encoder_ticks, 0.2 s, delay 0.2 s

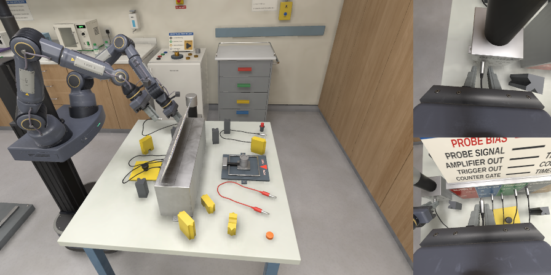R joints -27 31 -15 96 -37 30 39, 592 -124 1048, 55 0 -84, 0 -100 0, 10. L joints 0 56 12 87 -85 29 73, 649 121 880, 54 0 -84, 0 -100 0, 25. Torso joints 543. Base. Camera 936 -1037 1574, -10 82 -57, 99 10 -4
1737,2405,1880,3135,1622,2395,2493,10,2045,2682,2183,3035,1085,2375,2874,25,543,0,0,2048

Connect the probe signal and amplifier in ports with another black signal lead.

1731,2512,1810,3168,1578,2246,2573,0,2045,2594,2217,3104,1125,2410,2851,25,542,0,0,2048
